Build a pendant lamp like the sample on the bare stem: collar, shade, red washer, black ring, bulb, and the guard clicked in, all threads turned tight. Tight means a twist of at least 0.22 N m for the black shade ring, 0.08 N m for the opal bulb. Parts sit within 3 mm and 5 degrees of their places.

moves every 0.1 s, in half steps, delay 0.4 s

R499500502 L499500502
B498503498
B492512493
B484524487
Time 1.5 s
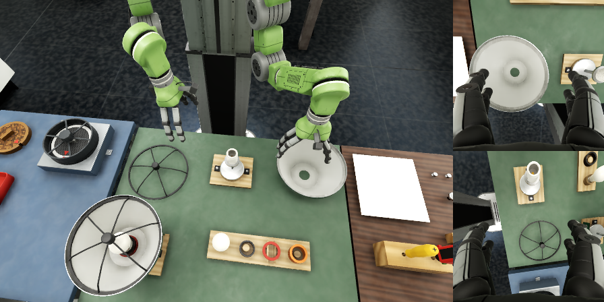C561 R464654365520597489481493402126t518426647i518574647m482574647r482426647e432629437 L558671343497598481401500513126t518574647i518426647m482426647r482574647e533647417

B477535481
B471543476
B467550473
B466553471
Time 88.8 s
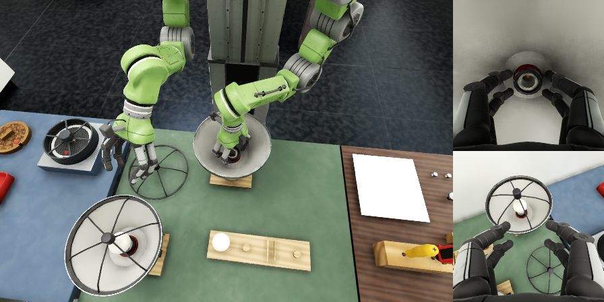C561 R436638313468574441412500548057t518463646i518536647m482536647r482464647e460628418 L502681351500600500571500571052t519534646i518466647m482466646r482533646e557641400

L500504500500470500500
L502504501500464500500
L502504501500466500500
L501504503500474500500
L499502502500484500500
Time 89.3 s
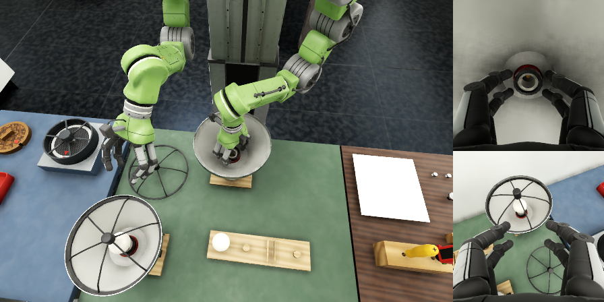C561 R436638313468574441412500548057t518463646i518536647m482536647r482464647e460628418 L502682351500600500564500577052t519534646i518466647m482466646r482533646e556642399

L499500502500492500500
L502500501500496500500
L502500501
hold
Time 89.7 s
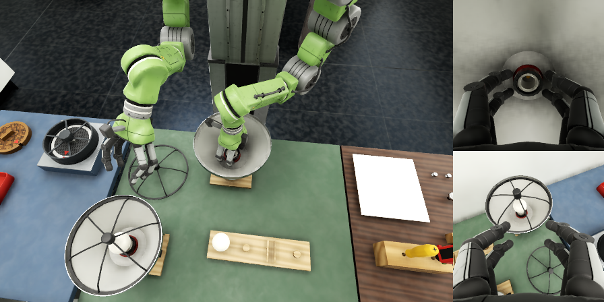C561 R436638313468574441412500548057t518463646i518536647m482536647r482464647e460628418 L502682351500600500545500589052t519534646i518466647m482466646r482533646e556644399

hold
Lt499496500i500505500m500505500r500496500
L501500503500502500500
L501500503500504500500t500496500i500505500m500505500
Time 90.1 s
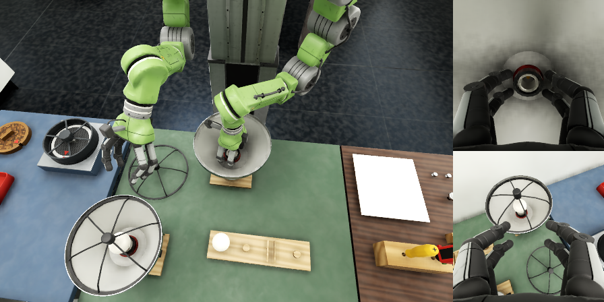C561 R436638313468574441412500548057t518463646i518536647m482536647r482464647e460628418 L502683350500600500543500590052t519534646i518466647m482466646r482533646e556644399

L499500502500506500500t500496500i500505500m500505500r500496500
L500498500500508500500t500496500i500505500m500505500r500496500
L500498500499510502500t500496500i500505500m500505500r500496500
L501500503499516502500t500496500i500501500m500499500r500496500
L501500503498526499500i500506498m500506498r500495499
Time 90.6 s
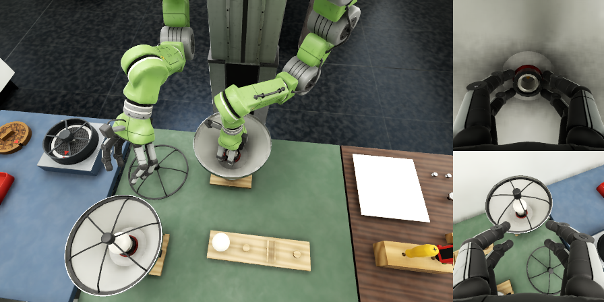C561 R436638313468574441412500548057t518463646i518536647m482536647r482464647e460628418 L502683351500600500545499589043t518529646i518471647m482471647r482529646e556644399

L501500503498546499500t500489497i500517495m500517495r500484496
L500500500500564500500t500483494i500528490m500528490r500475491
L499498502500586500500t500482493i500529489m500529489r500473490
L501498503500602500500i500527489
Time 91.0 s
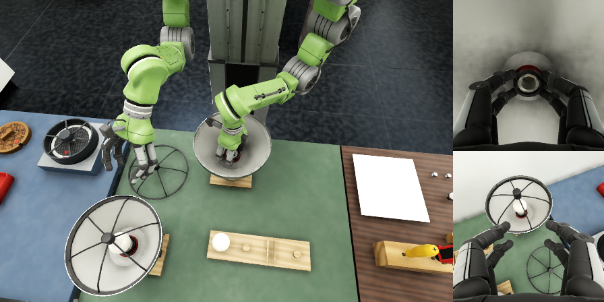C561 R436638313468574441412500548057t518463646i518536647m482536647r482464647e460628418 L502683351500600500556500583038t519526647i518472647m482472647r482527646e557643399

L501498503500612500500i500526490
L501498503500612500500
L501498503498612499500
L501498503498612499500
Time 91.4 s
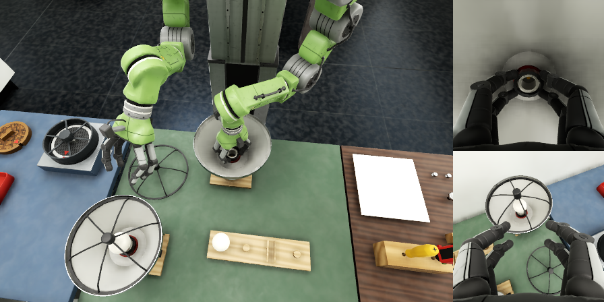C561 R436638313468574441412500548057t518463646i518536647m482536647r482464647e460628418 L502683350500600500593500537033t519524646i518476646m482475646r482525646e557641400

L501498503500612500500
L501498503500612500500
L501498503500612500500
L501498504500612500500
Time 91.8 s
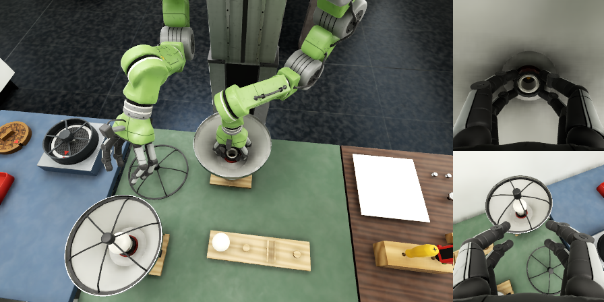C561 R436638313468574441412500548057t518463646i518536647m482536647r482464647e460628418 L502683350500600499590500457033t519524646i518476646m482475646r482525646e558638400

L501498504498614499500
L501498503498612499500
L501498503500612500500
L501498504500612500500
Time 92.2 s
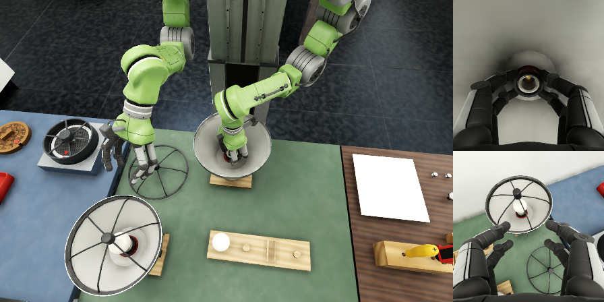C561 R436638313468574441412500548057t518463646i518536647m482536647r482464647e460628418 L502683350500600500530500405033t519524646i518476646m482475646r482525646e558635401

L501498504500614500500
L501498504500614500500
L501498504500612500500i501525490m501526490r501473490
L501498504498612499500
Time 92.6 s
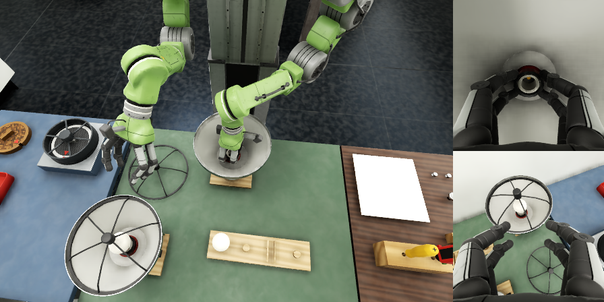C561 R436638313468574441412500548057t518463646i518536647m482536647r482464647e460628418 L502683350500600500451499413033t520525646i518476646m482475646r482525646e559632402

L501498504498612499500
L501498503500612500500
L501498503500612500500e500500500
L501498504500610500500
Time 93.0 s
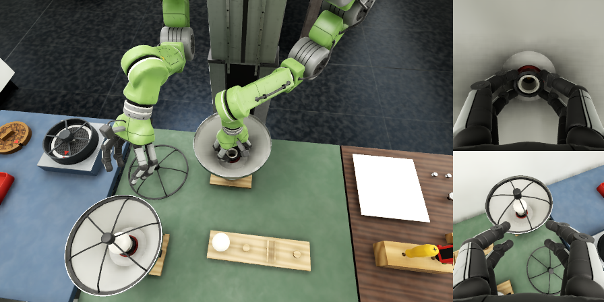C561 R436638313468574441412500548057t518463646i518536647m482536647r482464647e460628418 L502683350500600499403500477033t520525646i518476646m482475646r482525646e559628402

L501498504500596500500i501525490m501526490r501474490e500500500
L501498503500578500500t498483494i501525490m501526490r501474490e500502500
Re502496501 L501498504500556500500i501525490m501526490r501474490
L501498504500536500500i501525490m501526490r501474490
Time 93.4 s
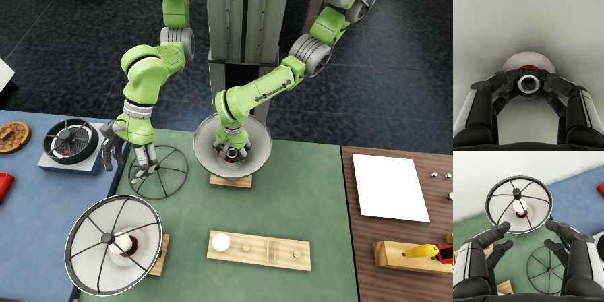C561 R436638313468575441412500548057t518463646i518536647m482536647r482464647e460628418 L502683350500600500416500555033t520525646i518476646m482475646r482525646e559627402

L501498504500518500500i501525490m501526490r501474490
Li501526490m501526490r501474490
Li502526490m501526490r501474490
Li502525490m502526490r502474490
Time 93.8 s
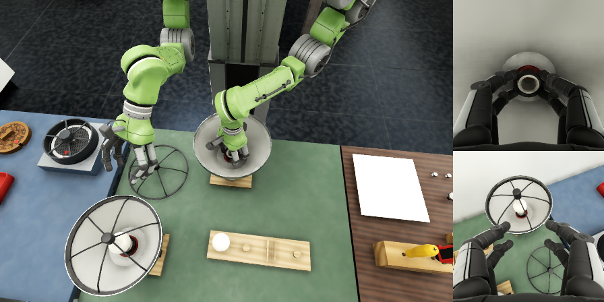C561 R436638313468574441412500548057t518463646i518536647m482536647r482464647e459628418 L502683350500600500448500585033t519525646i518476646m482475646r482525646e559626402

Lt499487496i501520493m501520493r501480493
Lt500496499i500507498m500507498r500493498
L503498503500494500500t500501500i500499500m500499500r500501500
L503498503500492500500t500501500r500501500
L501498503500488500500t500502500i500499500m500499500r500502500
L501500503500482500500t500502500i500499500m500498500r500502500
L501500503500472500500t500506500i500494500m500495500r500506500
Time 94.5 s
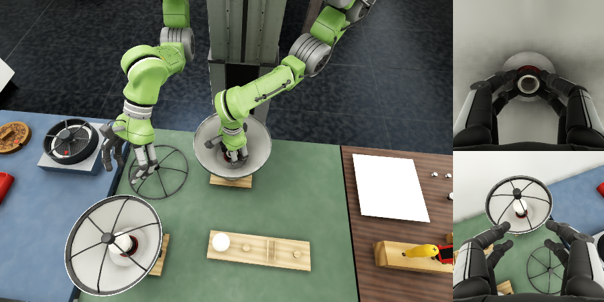C561 R436638313468574441412500548057t518463646i518536647m482536647r482464647e459628418 L502683350500600500450500587035t519525646i518475646m482474646r482526646e559626402

L501498503500454500500t499507500i500492500m500493500r500507500
L501500503500434500500t499505500i500492500r500505500
L501500503500414500500i500496500m500497500
L499500502500402500500i500499500
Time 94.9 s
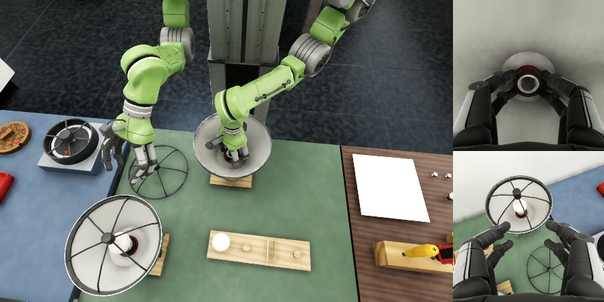C561 R436638313468574441412500548057t518463646i518536647m482536647r482464647e459628418 L502683350500600500442500581040t519528646i518472646m482472646r482528646e559627402

L500498500500396500500i500501500
L500498500500394500500
L502500501500394500500
L499500502500394500500
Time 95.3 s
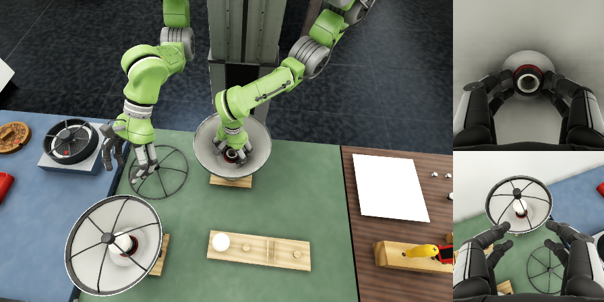C561 R436638313468574441412500548057t518463646i518536647m482536647r482464647e460628418 L502683351500600500409500541053t518534646i518465646m482466646r482533646e559630402

L501500503500394500500
L499498502500394500500
L500500500500394500500
L502500501500394500500
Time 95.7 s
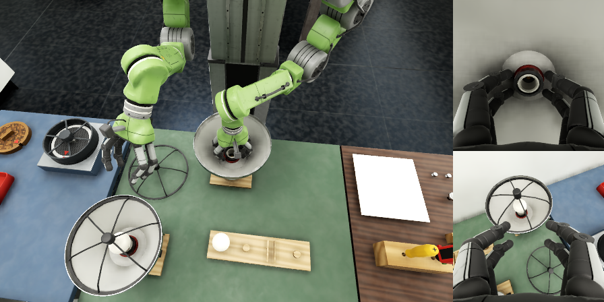C561 R436638313468574441412500548057t518463646i518536647m482536647r482464647e460628418 L502683351499600500406499466052t518534646i518466646m482466646r482533646e559634401

L502500501500396500500
L499498502500396500500
L499500502500394500500
L499500502500394500500
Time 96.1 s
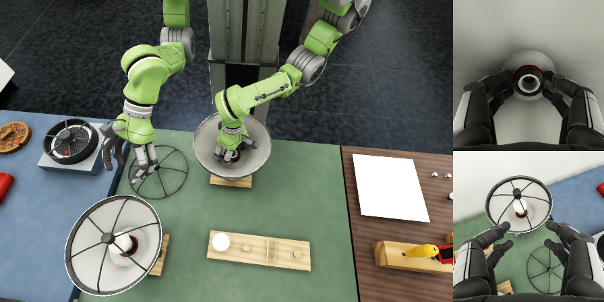C561 R436638313468574441412500548057t518463646i518536647m482536647r482464647e460628418 L502683351500600499457499410052t518534646i518466646m482466646r482533646e558637401

L501500503502394501500
L502498501502394501500
L502498501500394500500
L499500502500396500500
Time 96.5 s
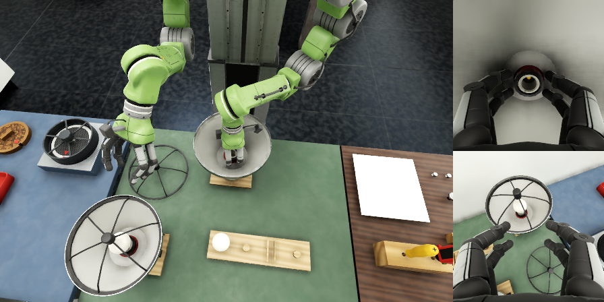C561 R436638313468574441412500548057t518463646i518536647m482536647r482464647e459628418 L502683351500600499533499405052t518534646i518466646m482466646r482534646e558641400

L499500502500394500500e496508499
L502500501500394500500e498500499
L501500503500394500500
L501500503499394502500e500502500
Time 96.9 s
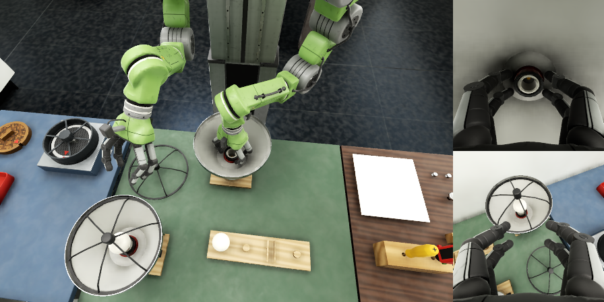C561 R436638313468574441412500548057t518463646i518536647m482536647r482464647e459628418 L502683351500600500590500455052t518534646i518466646m482466646r482534646e557644400

L500498500499394502500
L502500501500398500500
L500500500500410500500
L499498502500424500500
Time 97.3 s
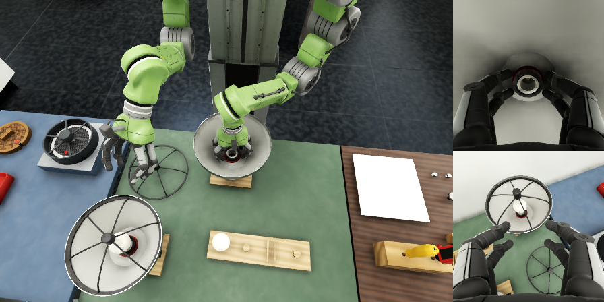C561 R436638313468574441412500548057t518463646i518536647m482536647r482464647e460628418 L502683351500600500595500531052t518534646i518466646m482466646r482534646e557645399

L501498503500444500500
L501500503500464500500
L502500501500482500500
hold
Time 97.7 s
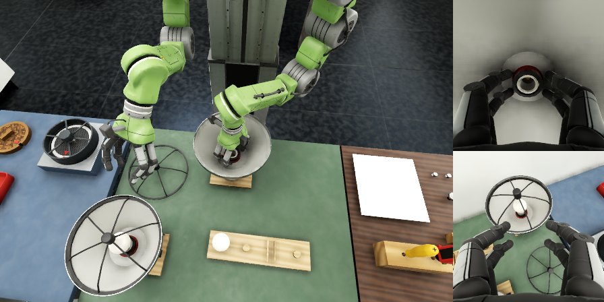C561 R436638313468574441412500548057t518463646i518536647m482536647r482464647e460628418 L502683351500600500553500585052t518534646i518466646m482466646r482534646e556647399

hold
hold
L499500502500502500500t500496500i500505500m500505500r500496500
L499500502500504500500
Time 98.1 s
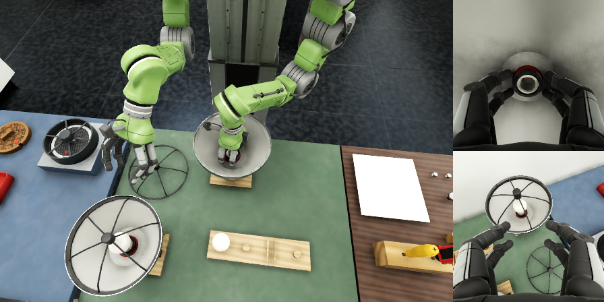C561 R436638313468574441412500548057t518463646i518536647m482536647r482464647e460628418 L502683351500600500531500595052t518534646i518466646m482466646r482534646e556647399

L501498503500504500500t500496500i500505500
L501498503500504500500t500496500i500505500m500505500r500496500
L502500501500506500500t500496500i500505500m500505500r500496500e503492503
L502500501500510500500t500496500i500505500r500496500
L501500503499518502500t500496500i500499500m500499500r500496500
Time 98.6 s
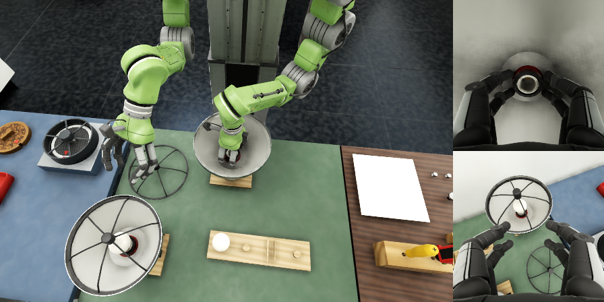C561 R436638313468574441412500548057t518463646i518536647m482536647r482464647e460628418 L502683351500600500533500594046t518531646i518469647m482469646r482531646e556647399

L501500503499528502500t500501500i500499500r500496500
L501500503500546500500t500495499i500510498m500510498r500492499
L499500502498564499500t500480493i500533487m500533488r500472489
L499500502500584500500t500467485i500548475m500547475r500456476
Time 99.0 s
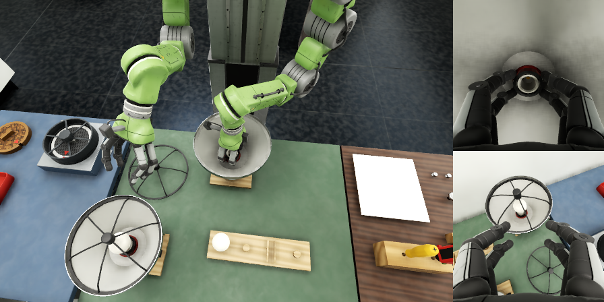C561 R436638313468574441412500548057t518463646i518536647m482536647r482464647e460627418 L502683350500600500538500592038t518527646i518472647m482473647r482527646e556646399

L501498503500600500500t500472487i500541479m500541479r500460479
L501498503500608500500t500469485i500544475m500544475r500456475
L501498503500610500500t499467483i500548471m500547472r500453471
L501498503500610500500t499465482i500550469m500549470r500451469
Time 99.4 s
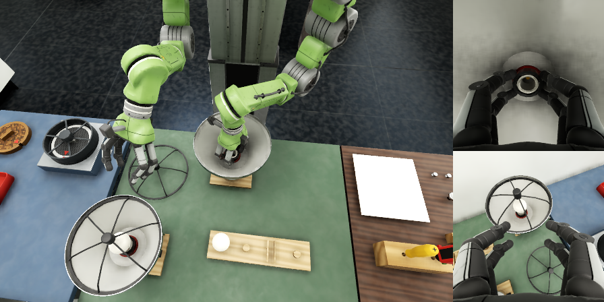C561 R436638313468574441412500548057t518463646i518536647m482536647r482464647e460627418 L502683350500600499570501571034t518524646i518475646m482475646r482524646e557645399

L501498504500610500500
L501498504500610500500
L501498504500610500500
L501498504500608500500
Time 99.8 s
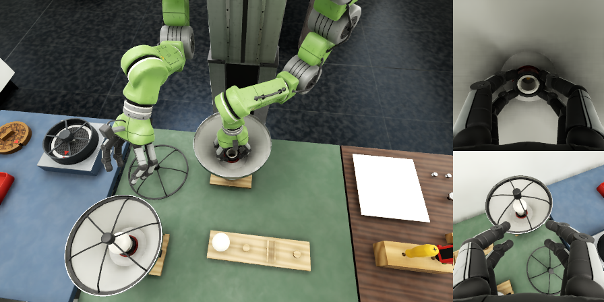C561 R436638313468574441412500548057t518463646i518536647m482536647r482464647e460627418 L502684350500600500600500501032t519523645i518475646m482476646r482524646e557642400

L501498504500610500500
L501498504500610500500
L501498504499610502500
L501498503499610502500
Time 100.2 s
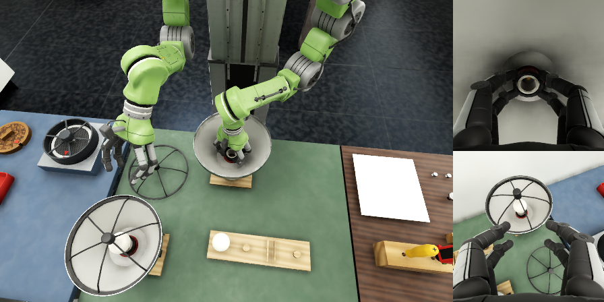C561 R436638313468574441412500548057t518463646i518536647m482536647r482464647e460627418 L502684350500600500570500428032t519523645i518475646m482476646r482524646e558639400

L501498503498606499500
L501498504498592499500
L501498503500574500500
L501498503500554500500
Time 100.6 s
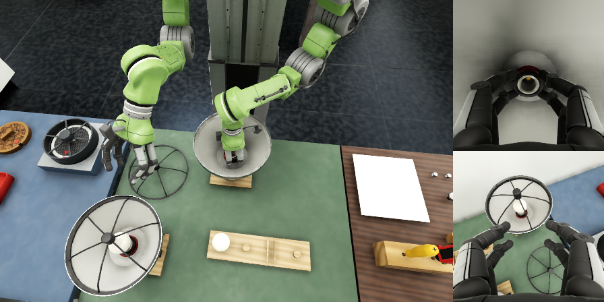C561 R436638313468574441412500548057t518463646i518536647m482536647r482464647e460627418 L502684350499600500497500400032t519523645i518475646m482476646r482524646e558636401

L501498503500540500500
L501498503500534500500
L501498503500534500500
L501498503499534502500
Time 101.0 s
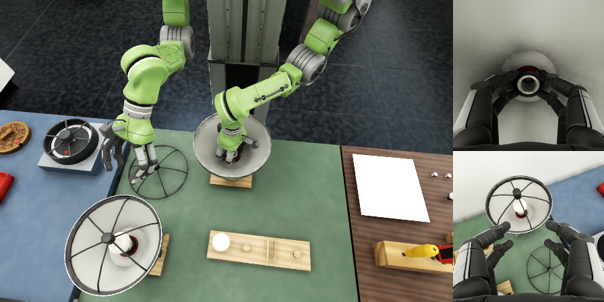C561 R436638313468574441412500548057t518463646i518536647m482536647r482464647e460627418 L502684350500600500439500421032t519523645i518475646m482476646r482524646e558634401

L501498503499532502500
L501498503500532500500
L501498503500532500500
L501498503500534500500
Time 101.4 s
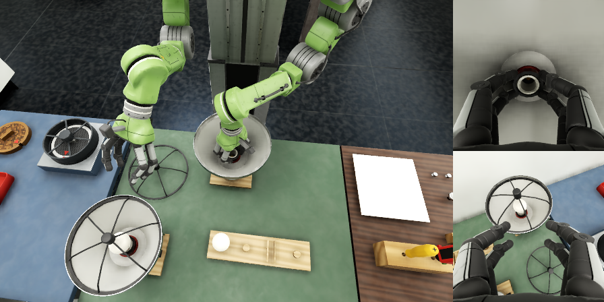C561 R436638313468574441412500548057t518463646i518536647m482536647r482464647e460627418 L502684350500600500421500439032t519523645i518475646m482476646r482524646e559633401

L501498503500534500500
L501498503500534500500
L501498503499534502500
L501498503499534502500
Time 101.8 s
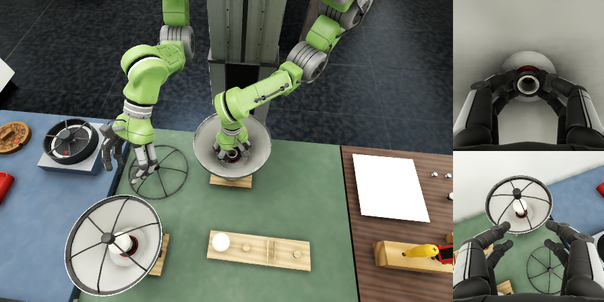C561 R436638313468574441412500548057t518463646i518536647m482536647r482464647e460627418 L502684350500600500409500459032t519523645i518475646m482476646r482524646e559632401

L501498503500534500500
L501498503498536499500i501550469m501548470r501451469
L500498500498534499500i501550469m501546471r501452469
L500498500500528500500i501550469m501546471r501452469
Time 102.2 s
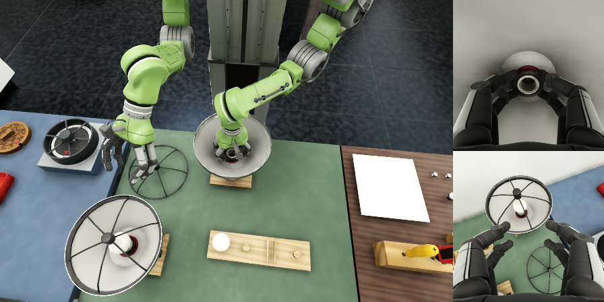C561 R436638313468574441412500548057t518463646i518536647m482536647r482464647e460627418 L502684350500600500402500483032t520523645i518475646m482476646r482524646e559631401

L500498500500520500500t496466482i502550469m502545471r502452469
L500498500500516500500i502550469m502545471r502452469
L500498500500516500500i502550469m502545471r502452469
L500498500500518500500i502550469m502545471r502452469
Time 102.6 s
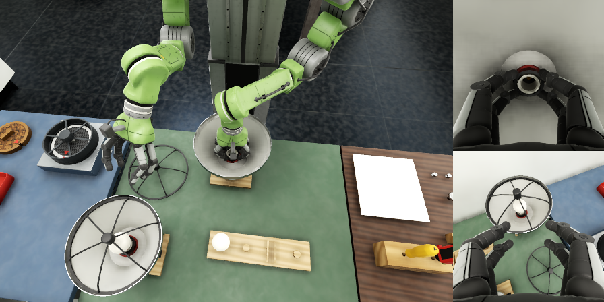C561 R436638313468574441412500548057t518463646i518536647m482536647r482464647e460627418 L502684351500600500400500504032t522523645i518475646m482478646r482523645e559630402

L500498500499518502500i502550469m502545471r502452469
L500498500499518502500i502550469m502545471r502452469
L498498499500518500500i502550468m502545471r502452469
L500500500500498500500i503550468m503545471r502452469
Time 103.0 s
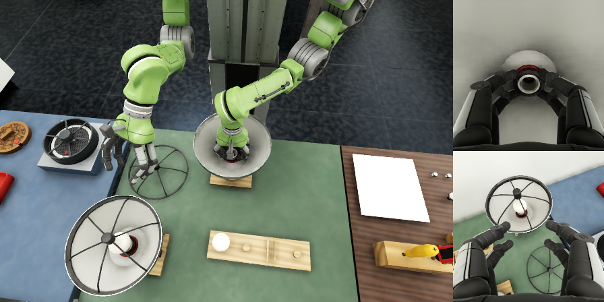C561 R436638313468574441412500548057t518463646i518536647m482536647r482464647e460627418 L502684351500600500401500512032t522523645i518475646m482478646r482523645e559630401

Li503550468m503545471r503452469
Li503550469m503545471r503453470
Li503550469m503545471r503453470
Lt495466481i503550469m503545471r503453470
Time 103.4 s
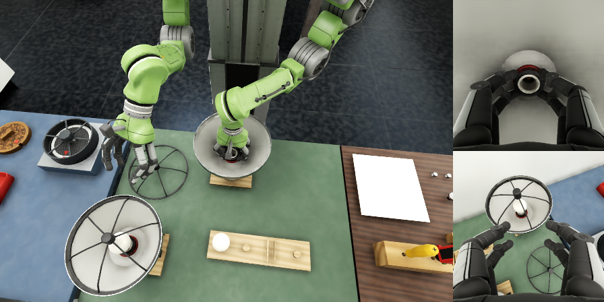C561 R436638313468574441412500548057t518463646i518536647m482536647r482464647e460627418 L502684351500600501402500518032t522523645i518475646m482478646r482523645e559630401

Lt497472487i503541480m503536481r503462480
Lt499490497i501515496m501514496r501486496
Lt500501500i500500501m500500501r500500501
Li500499500m500499500r500501500
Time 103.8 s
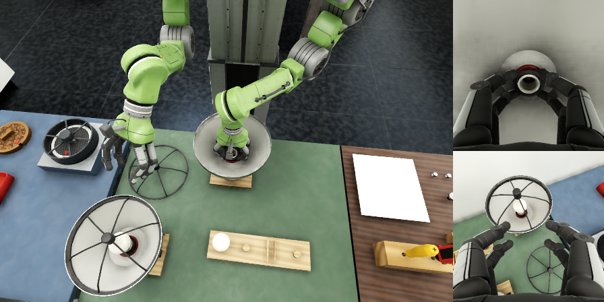C561 R436638313468574441412500548057t518463646i518536647m482536647r482464647e460627418 L502684351500600500401500515032t522523645i518475646m482478646r482523645e559630402

L500500500t499502500i500499500m500499500r500501500
Lt499502499i500499499m500498499r500501499
Lt499506500i500496500m500493500r500506500
Lt498510501i500492500m500488500r500510500
L502500501t497510501m500488500r500511500
Lt498505501i500496500m500493500r500506500
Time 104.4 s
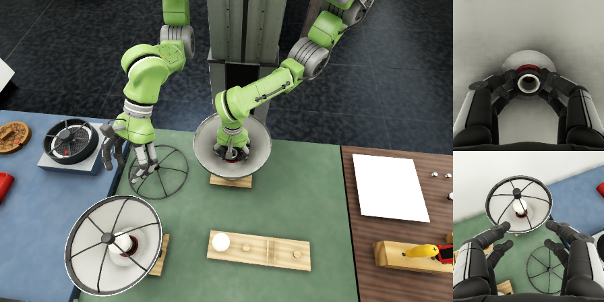C561 R436638313468574441412500548057t518463646i518536647m482536647r482464647e460627418 L502684351500600500401500516038t522526646i518472647m482476646r482525646e559630402

Lt499500500m500498500
Lm500501500
L501498503
hold
